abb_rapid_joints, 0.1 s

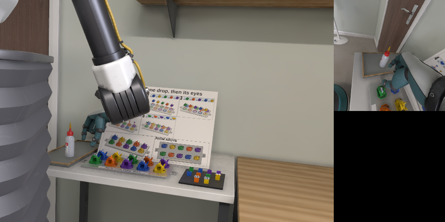R joints 1 23 97 61 -65 -29, 433 -227 81, -3 35 -94, 85 51 16, 28, tips 15 17 125, 15 77 126, 6 44 74, -10 40 66, -21 39 59. Torso joints 461. Base. Camera -623 -263 336, 97 -21 -13, -21 -98 6
MoveAbsJ [1.4,23.0,96.8,61.1,-65.3,-29.4], vmax, fine, tool0;
g_MoveTo 27.9;
Set_thumb [14.6,17.3,124.5];
Set_index [15.0,76.6,125.6];
Set_middle [6.3,43.9,74.2];
Set_ring [-9.5,39.9,65.6];
Set_little [-21.3,39.3,59.4];
Set_torso [461.0];
Set_base [0.0,0.0,0.0];

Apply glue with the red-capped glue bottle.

MoveAbsJ [0.1,22.0,96.9,60.9,-58.6,-16.1], vmax, fine, tool0;
g_MoveTo 27.7;
Set_thumb [14.7,17.2,124.5];
Set_index [14.5,76.4,125.5];
Set_middle [6.3,43.9,74.3];
Set_ring [-9.6,39.9,65.6];
Set_little [-20.9,39.4,58.9];
Set_base [0.0,0.1,0.0];
